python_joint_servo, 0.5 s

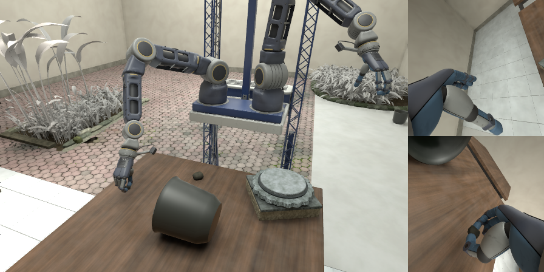R joints 42 69 34 96 9 -13 -56, 786 -251 45, 8 1 -100, 98 17 8, 5, tips 15 26 90, 16 49 91, 5 37 55, -9 34 50. L joints 40 -2 -32 125 38 31 -63, 388 487 401, 0 0 -100, -79 -61 0, 81, tips 13 10 103, 18 -89 104, 3 -89 105, -11 -90 102. Torso joints 576. Camera 1403 287 639, -84 -33 -44, -37 93 1
right.servo_j([0.727, 1.202, 0.587, 1.670, 0.149, -0.220, -0.979])
right.gripper.move(0.005)
right.move_thumb(0.015, 0.026, 0.090)
right.move_index(0.016, 0.049, 0.091)
right.move_middle(0.005, 0.037, 0.055)
right.move_ring(-0.009, 0.034, 0.050)
left.servo_j([0.692, -0.043, -0.555, 2.185, 0.671, 0.539, -1.098])
left.gripper.move(0.081)
left.move_thumb(0.013, 0.010, 0.103)
left.move_index(0.018, -0.089, 0.104)
left.move_middle(0.003, -0.089, 0.105)
left.move_ring(-0.011, -0.090, 0.102)
torso.move(0.576)

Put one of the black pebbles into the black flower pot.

right.servo_j([0.816, 1.344, 0.785, 1.579, -0.133, -0.033, -1.142])
right.gripper.move(0.000)
right.move_thumb(0.015, 0.030, 0.089)
right.move_index(0.016, 0.046, 0.090)
right.move_middle(0.005, 0.038, 0.054)
right.move_ring(-0.009, 0.035, 0.049)
